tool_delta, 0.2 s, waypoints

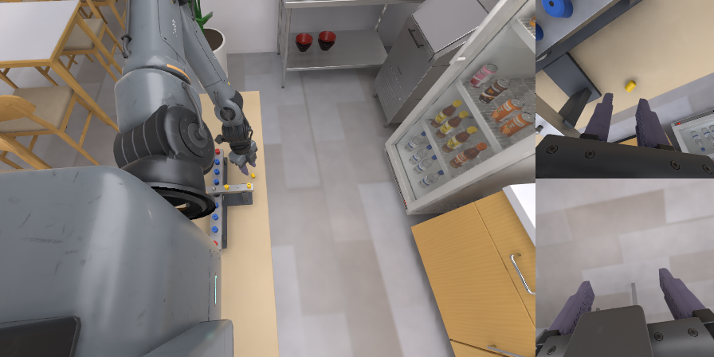R 377 727 -243, 21 98 2, 9 0 -100, 94. L -74 754 403, 11 99 -8, 59 0 81, 34. Base. Head 85 65. Camera 1691, 0 90 43, 100 0 0

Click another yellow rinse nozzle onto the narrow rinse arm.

R500500500 L501508516505500533500 B500500500 E499500
